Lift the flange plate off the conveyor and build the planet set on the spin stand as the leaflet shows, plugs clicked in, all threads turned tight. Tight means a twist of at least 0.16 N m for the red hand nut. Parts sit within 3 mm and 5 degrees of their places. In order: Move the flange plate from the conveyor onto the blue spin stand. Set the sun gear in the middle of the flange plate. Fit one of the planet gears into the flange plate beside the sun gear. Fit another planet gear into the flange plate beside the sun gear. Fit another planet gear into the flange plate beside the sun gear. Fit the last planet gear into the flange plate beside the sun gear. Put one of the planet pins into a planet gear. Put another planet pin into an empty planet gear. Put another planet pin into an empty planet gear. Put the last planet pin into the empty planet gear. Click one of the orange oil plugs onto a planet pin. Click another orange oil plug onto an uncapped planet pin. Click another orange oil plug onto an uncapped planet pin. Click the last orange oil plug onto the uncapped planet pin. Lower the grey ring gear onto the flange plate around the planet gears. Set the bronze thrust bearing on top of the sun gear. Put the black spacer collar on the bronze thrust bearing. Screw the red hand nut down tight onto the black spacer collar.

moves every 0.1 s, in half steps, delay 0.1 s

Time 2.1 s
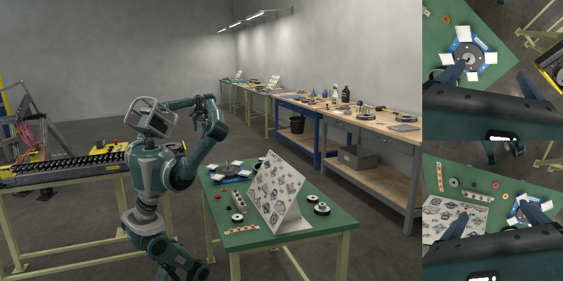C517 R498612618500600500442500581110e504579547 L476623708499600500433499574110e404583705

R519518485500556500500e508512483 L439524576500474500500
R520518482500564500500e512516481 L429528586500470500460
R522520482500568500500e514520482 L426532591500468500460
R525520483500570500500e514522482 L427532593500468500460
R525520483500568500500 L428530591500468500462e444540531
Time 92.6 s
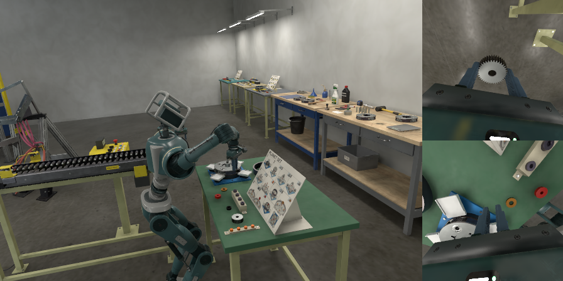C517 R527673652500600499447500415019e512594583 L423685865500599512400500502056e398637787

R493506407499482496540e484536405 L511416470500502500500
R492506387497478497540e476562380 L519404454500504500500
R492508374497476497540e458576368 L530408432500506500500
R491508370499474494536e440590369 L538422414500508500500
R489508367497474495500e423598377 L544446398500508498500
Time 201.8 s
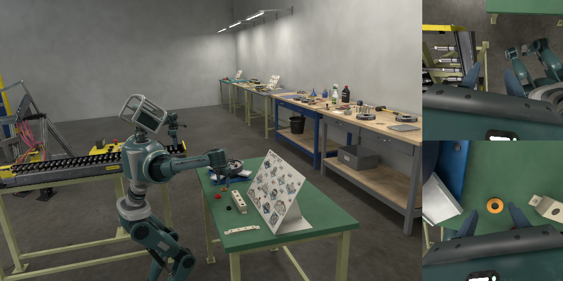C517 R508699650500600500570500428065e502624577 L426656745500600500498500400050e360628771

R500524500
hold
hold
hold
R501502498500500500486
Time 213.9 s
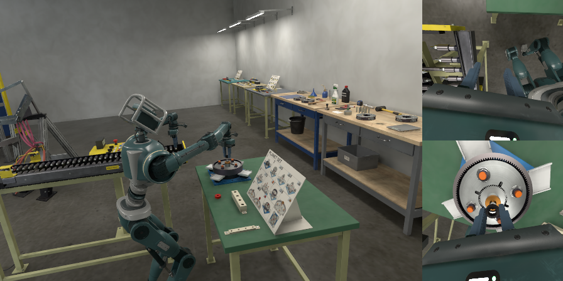C517 R519670702500600499576500435027e492618633 L426656745500600500498500400050e361628771

R500526500
R500528500
R500528500
R500526500
R500520500
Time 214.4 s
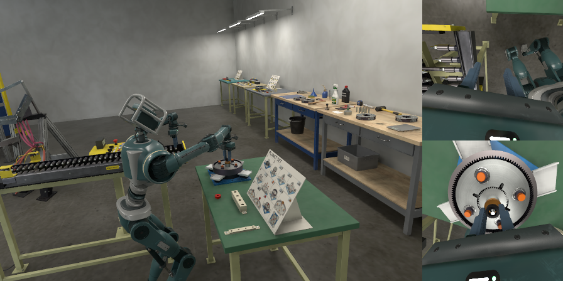C517 R519677702500600499576500435027e493621632 L426656745500600500498500400050e361628771

hold
hold
R500500500
hold
hold
hold
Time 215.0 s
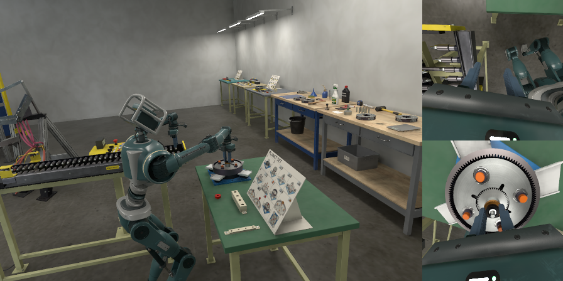C517 R519678702500600499576500435027e493622632 L426656745500600500498500400050e361628771

R500500500500500500512
hold
hold
hold
R500494500
R500476500
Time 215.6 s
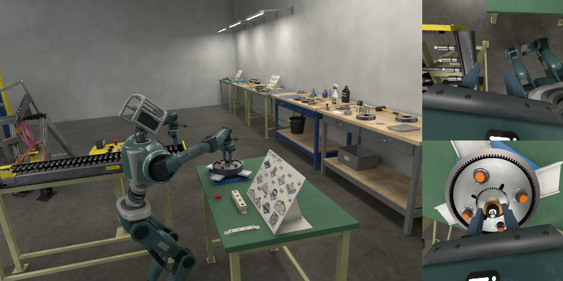C517 R519678702500600499576500435039e494622632 L426656745500600500498500400050e361628771

R498462492500496500524
R493462471500492500500
R485470442500486500500
R478482415502478500500
R473494395500472500500
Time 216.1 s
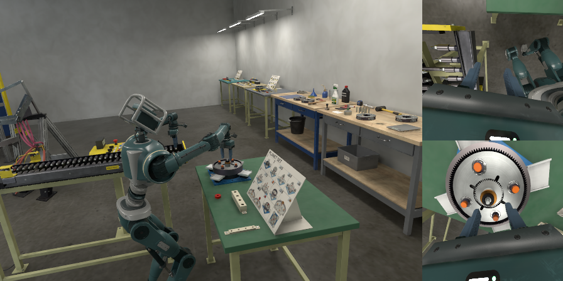C517 R517671696500600499579500439057e496617624 L426656745500600500498500400050e361628771

R471502388500470500500
R470510384500470500500
R470516384498470500500
R470520384498470500500
R470526384499470502500e489516383
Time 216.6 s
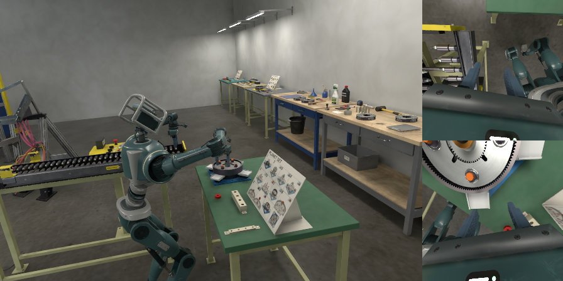C517 R509672666501600500593499463063e501615591 L426656745500600500498500400050e361628771

R471530386498470500500e479516388
R472536390498472500500
R474542397498474500500
R478548415498478500500
R484550436498484500500
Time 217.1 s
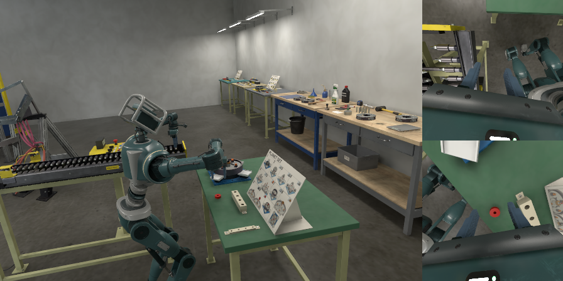C517 R501680636501600500599499489063e495621562 L426656745500600500498500400050e361628771

R489554455499488502500
R493556471500492502500
R498554484500496500500
R498542492
R500522498
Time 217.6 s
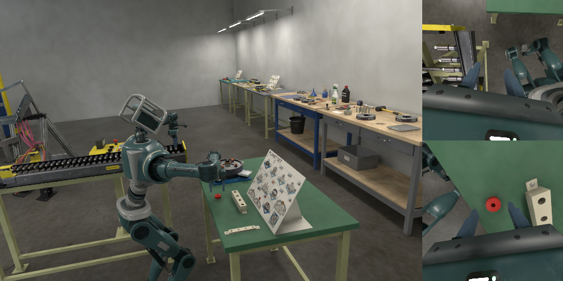C517 R498695625500600500600500499063e491629551 L426656745500600500498500400050e361628771

hold
hold
R502512500
R502526500
R502530500
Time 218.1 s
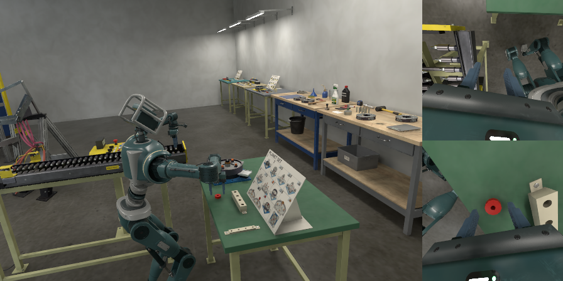C517 R498699625500600500600500499063e491631551 L426656745500600500498500400050e361628771

R500526502
R500516500
hold
hold
hold
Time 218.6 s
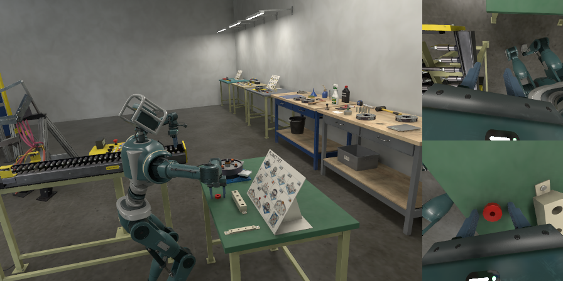C517 R498704625500600500600500499063e492632552 L426656745500600500498500400050e361628771

R498500500500500500486
hold
hold
hold
R500500500500500500460
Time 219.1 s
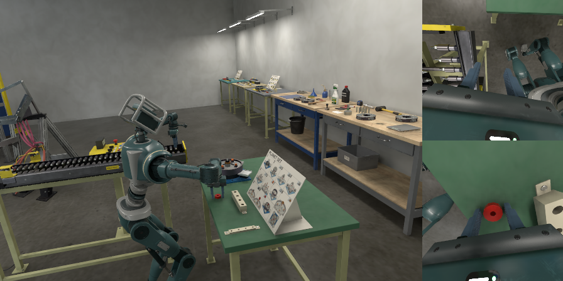C517 R498704625500600500600500499049e492632552 L426656745500600500498500400050e361628771

R500500500500500500460
R500500500500500500460
hold
R501486504500498500500e501486504
R502462508500494500500
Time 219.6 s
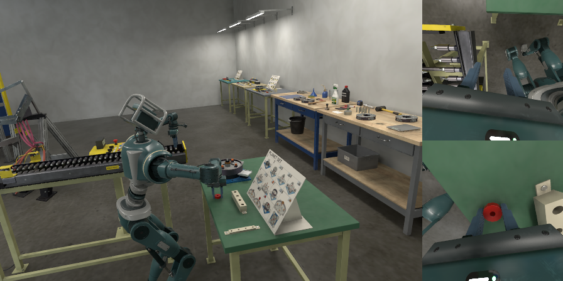C517 R498704625500600500600500499036e492632552 L426656745500600500498500400050e361628771

R507442527500480500500
R514434554500458500500
R520436577500440500500
R522442587500432500500
R523446591500430500500
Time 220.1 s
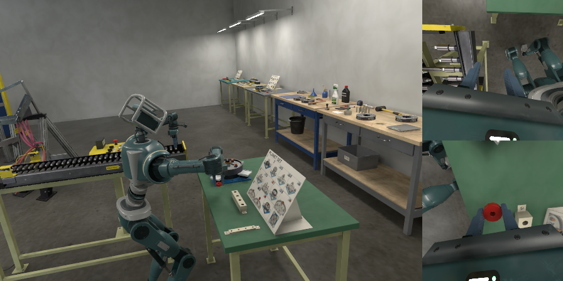C517 R501688638500600500594500534036e496625561 L426656745500600500498500400050e361628771

R524450593500430500500
R524454593502428500500e517474589
R523458591502428500500
R523460591502428500500
R523464591500428500500
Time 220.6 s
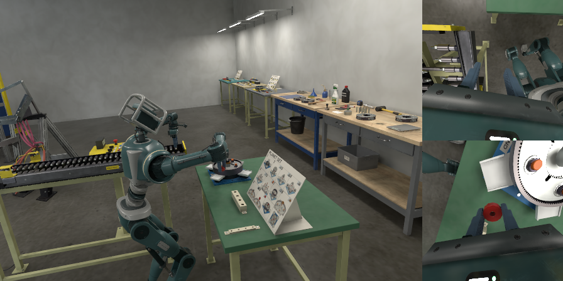C517 R508675663500600500553500585036e502619586 L426656745500600500498500400050e361628771

R523468591502430500500
R521472592502430500500
R523474591502428500500
R523476591501428498500
R521486581501436498500
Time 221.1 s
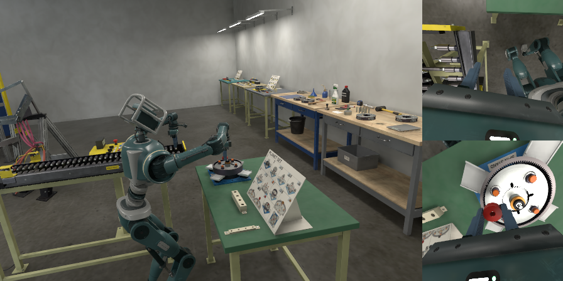C517 R515667688499600500488500599036e500618612 L426656745500600500498500400050e361628771

R520498569501446498500
R517512549501460498500
R510526531502476500500
R505528513500488500500
hold
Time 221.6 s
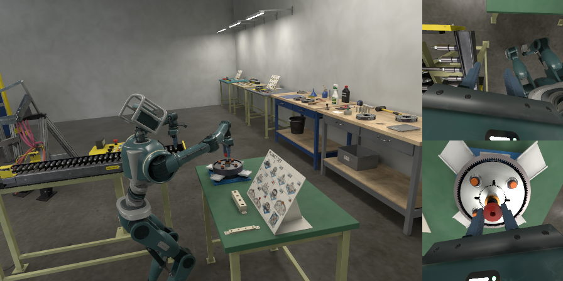C517 R518669702499600500452499588036e494621631 L426656745500600500498500400050e361628771

R502504500
hold
R500500500
R500504500
R498510499
R498516499
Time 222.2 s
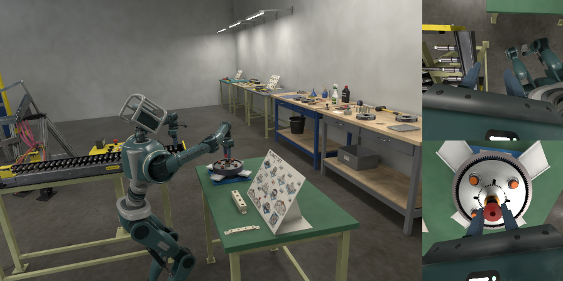C517 R519670703500600500451500587036e493622632 L426656745500600500498500400050e361628771

R500516500
R500512500
R500506500
hold
hold
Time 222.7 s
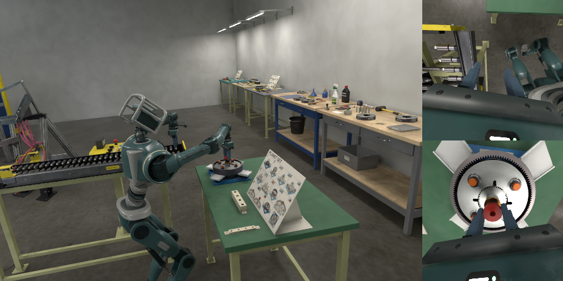C517 R518674702500600500451500587036e494624631 L426656745500600500498500400050e361628771

R500502502500544500500
R500502502500590500500
R500502502500606500500
R500502500500608500500
R500502500500608500500e500490498
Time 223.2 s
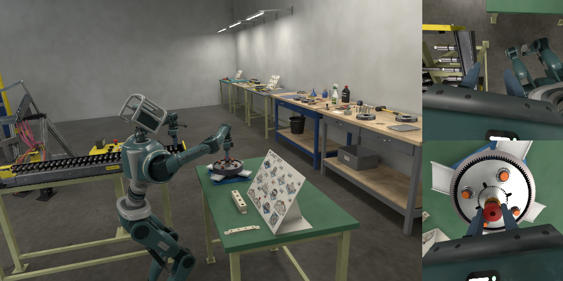C517 R518674702500600500511500599036e494623631 L426656745500600500498500400050e361628771

R500502500498608500500
R498502500499608502500
R498502500499608502500
R498502500499606502500
R498502500499608502500
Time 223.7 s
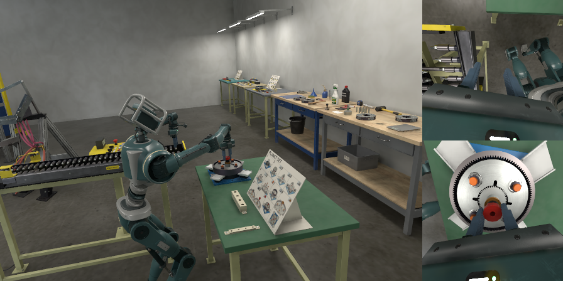C517 R519674702501600500590499543036e494621631 L426656745500600500498500400050e361628771

R498502500499608502500
R498502500499608504500
R498502500499606504500
R498502500499606504500
R498502500499608504500e495490505
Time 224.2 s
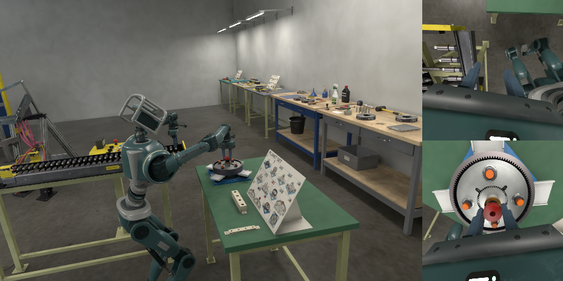C517 R519674702502600500585498447036e493620631 L426656745500600500498500400050e361628771

R498502500499608504500
R498502500501606504500
R499502502501606504500
R499502502501608504500
R499502502500608502500
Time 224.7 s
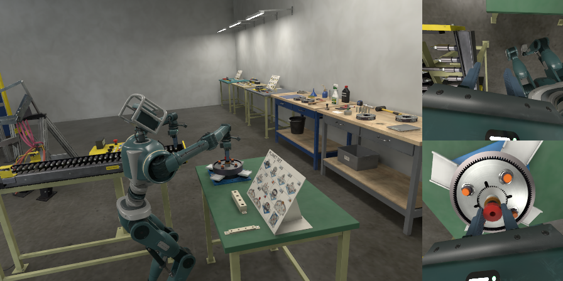C517 R519674702501600499501499400036e492618632 L426656745500600500498500400050e361628771

R499502502500608502500
R499502502500608502500
R499502502500608502500
R499502502500608502500
R497502503500606502500
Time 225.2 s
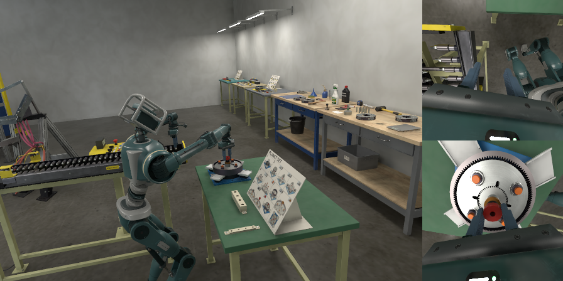C517 R519674702501600500416500446036e492616632 L426656745500600500498500400050e361628771

R497502503500600502500
R497502503500562502500
R499502502500522502500
hold
hold
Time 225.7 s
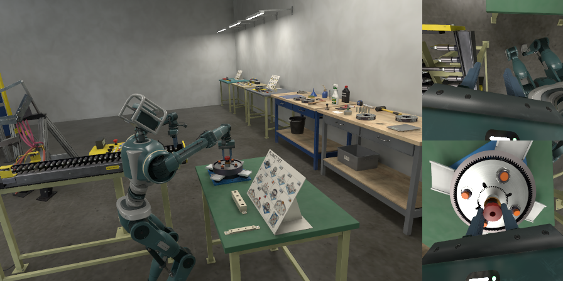C517 R519674702501600500400501502036e491614632 L426656745500600500498500400050e361628771

R500500500500500500500
hold
hold
hold
R500500500500500500511
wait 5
R500500502500482502500
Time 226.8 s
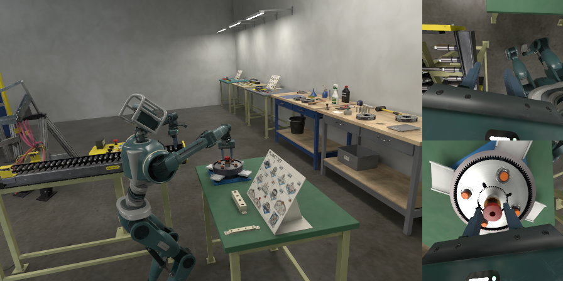C517 R519674702501600500400501502047e491614632 L426656745500600500498500400050e361628771

R499502502500440502500
R498502500502406500500
R500500500502394500500
R500500500502394500500
R500502500500392500500
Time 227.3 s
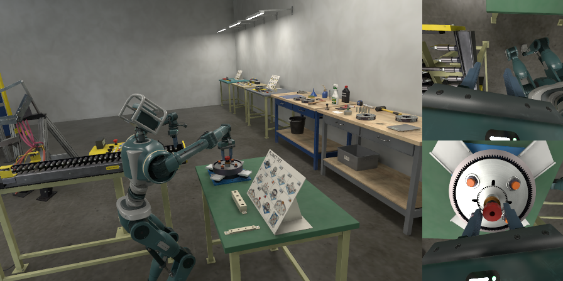C517 R518674702500600500416500446047e492616632 L426656745500600500498500400050e361628771

R500500500500394500500
R500500500502394500500
R500500500502394500500
R500500500501392498500
R500500500502392500500
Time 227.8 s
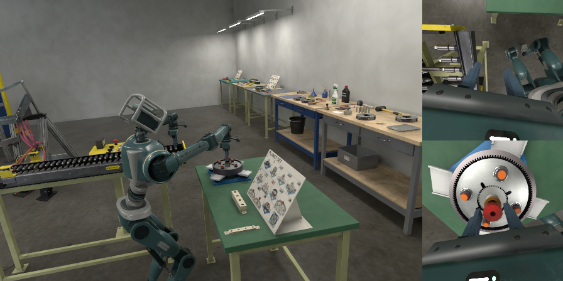C517 R518674702499600500501500400047e493619632 L426656745500600500498500400050e361628771

R500500500502392500500
R500500500502394500500
R500500500500394500500
R500500500500392500500
R500500500502392500500
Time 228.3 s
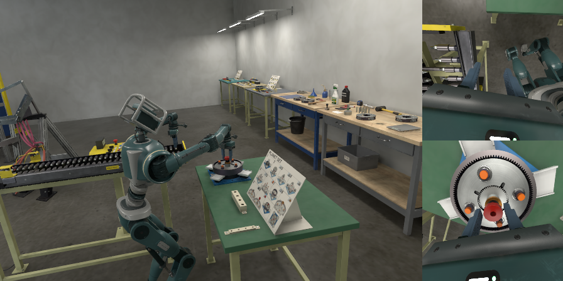C517 R518674702500600499590500456047e493621632 L426656745500600500498500400050e361628771

R500500500502392500500
R502500500502394500500
R500500500502394500500e501500498
R500500500502392500500
R500500500502392500500
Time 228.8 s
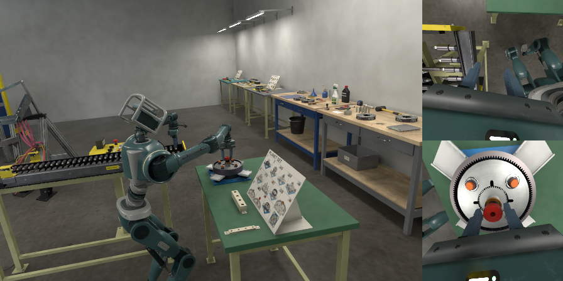C517 R518674702500600500590500544047e494622631 L426656745500600500498500400050e361628771

R500500500502392500500
R502500500501394498500
R500500500500394500500
R500500500500394500500
R500500500502392500500
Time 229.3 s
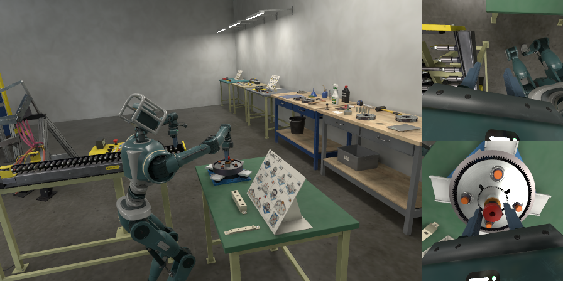C517 R518674702500600500501500600047e494624631 L426656745500600500498500400050e360628771

R500500500502410500500
R500500500500452500500
hold
R500500500500498500500
R500502500500500500460
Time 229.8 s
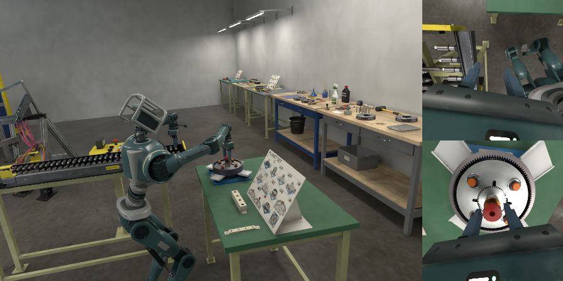C517 R518674702500600500451500587047e494624631 L426656745500600500498500400050e360628771

R500500500500500500460
R500500500500500500460
R500500500500500500490
R500500500500516500490
R500500500500558500490
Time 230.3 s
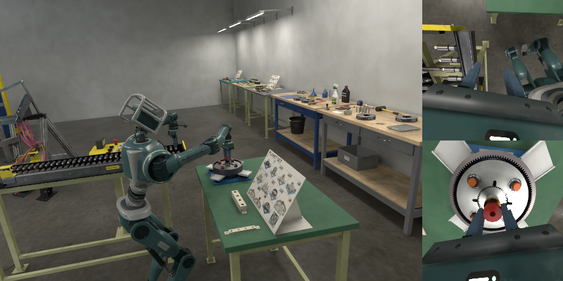C517 R518674702500600500451500587036e494624631 L426656745500600500498500400050e360628771

R498500500500594500500
R498500500498606500500
R498500500498606500500e497488503
R498500500498606500500
R498500500499608502500
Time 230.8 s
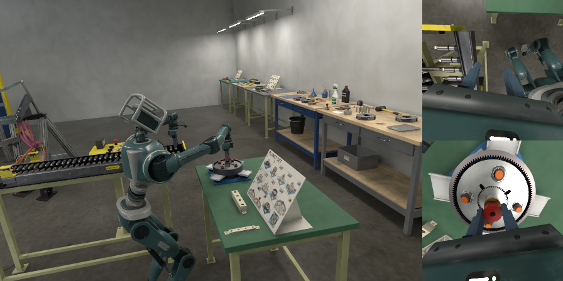C517 R519674702501600501527499596036e494623631 L426656745500600500498500400050e360628771

R498500500499608502500
R498500500497606503500
R498500500497608503500
R498500500497608503500
R498500500499608504500
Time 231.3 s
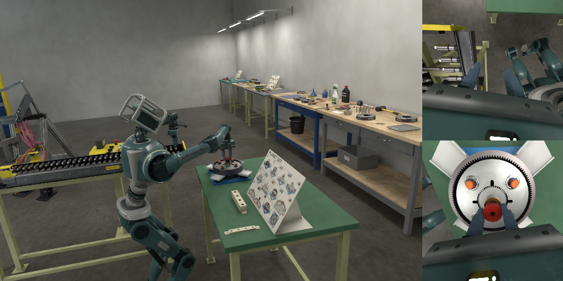C517 R519674702501600500596498528036e494621631 L426656745500600500498500400050e360628771

R498500500499608504500
R498500500499606504500
R499500502499608504500
R499500502499608504500
R499500502501608504500
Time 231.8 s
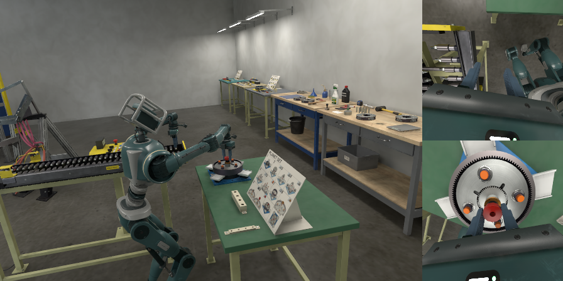C517 R519674702501600499568499427036e493620632 L426656745500600500498500400050e360628771

R499500502500606502500e496488499
R499500502500606502500
R499500502500608502500
R499500502500608502500
R499500502500608502500
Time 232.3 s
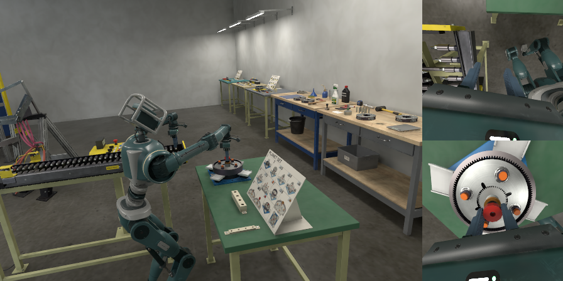C517 R519674702501600499475499403036e492618632 L426656745500600500498500400050e360628771

R499500502500608502500
R499500502500608502500
R499500502500606502500
R499500502500606502500
R499500502500590502500
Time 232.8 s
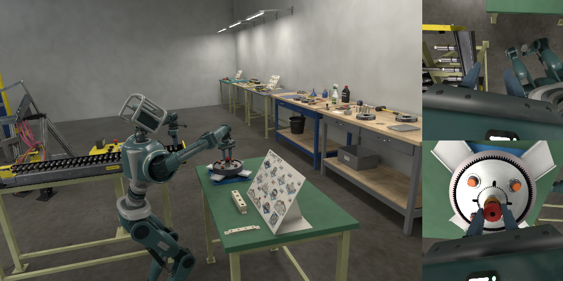C517 R519674702501600500408500460036e492616632 L426656745500600500498500400050e360628771

R499500502500550502500
hold
hold
R499500502500498502511
hold
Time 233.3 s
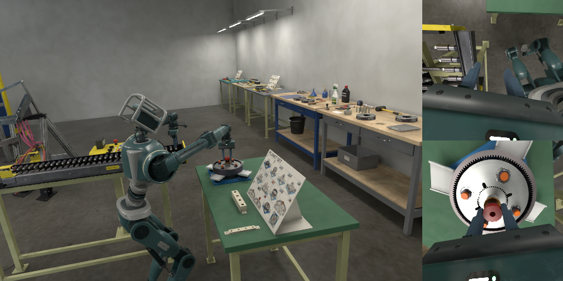C517 R519674702501600500400501502036e492615632 L426656745500600500498500400050e360628771

hold
hold
R500500498500498500500
R500500498500464500500
R500500500502422500500
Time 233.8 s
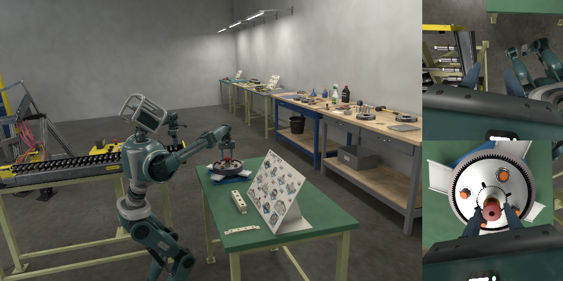C517 R518674702500600500400500497047e492616632 L426656745500600500498500400050e360628771

R502500500502398500500
R500500500502394500500
R500500500500392500500
R500500500500392498500
R500500500502394500500
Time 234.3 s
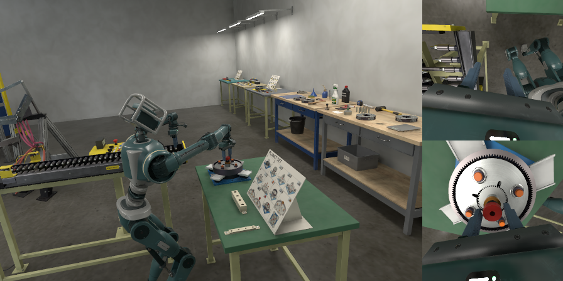C517 R518674702500600500444500417047e493618632 L426656745500600500498500400050e360628771

R500500500502392500500
R500500500502392500500
R500500500502392500500
R500500500502394500500
R500500500501394498500e500498500
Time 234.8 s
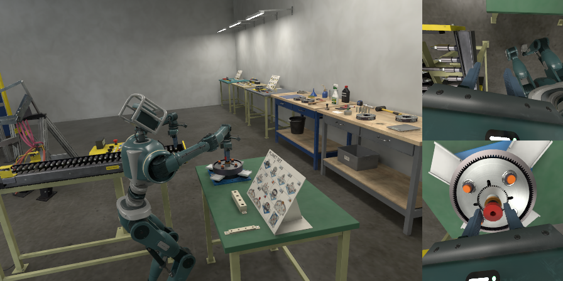C517 R518674702500600500531500405047e493620632 L426656745500600500498500400050e360628771

R500500500500392500500
R500500500500392500500
R500502500502394500500
R500500500502394500500
R500500500502392500500
